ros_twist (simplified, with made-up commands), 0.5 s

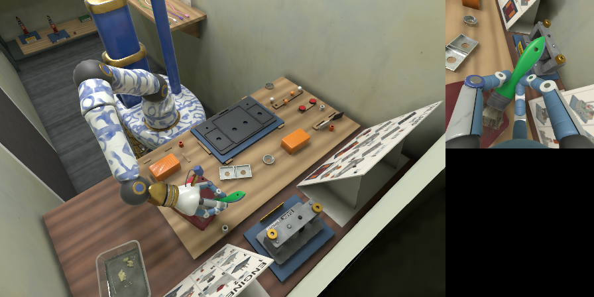R 605 -88 880, 44 72 -53, 83 -55 -6, 9, tips 0 -24 146, 4 5 145, -6 4 144. Base. Camera 882 -289 1574, -49 37 -79, 63 78 -2

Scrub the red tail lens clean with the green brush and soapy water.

twist: {linear: {x: -0.006, y: -0.062, z: 0.054}, angular: {x: -0.12, y: 0.12, z: 0.00}}
gripper: {position: 0.039}
thumb: {thumb_x: 0.000, thumb_y: 0.000, thumb_z: 0.000}
index: {index_x: 0.000, index_y: 0.000, index_z: 0.000}
middle: {middle_x: 0.000, middle_y: 0.000, middle_z: 0.000}
cmd_vel: {linear: {x: 0.000, y: 0.000}, angular: {z: 0.000}}
